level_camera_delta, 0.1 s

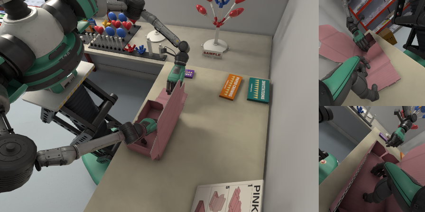R -132 756 418, 4 100 -2, 41 0 91, 68, tips 16 7 124, 21 89 125, 4 90 125, -13 91 122, -27 91 108. L -13 736 656, -8 98 -19, 40 20 89, 34, tips 15 -14 109, 15 -81 111, 6 -44 74, -10 -40 66, -21 -39 60. Base. Camera 773, -9 79 61, 99 11 0

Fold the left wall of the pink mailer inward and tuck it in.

R497512497501500500503t499498501i499500500m500500500r500500500l499501500 L508517512514500494501t500500500i500500501m500500500r500500500l500500500 B500500500
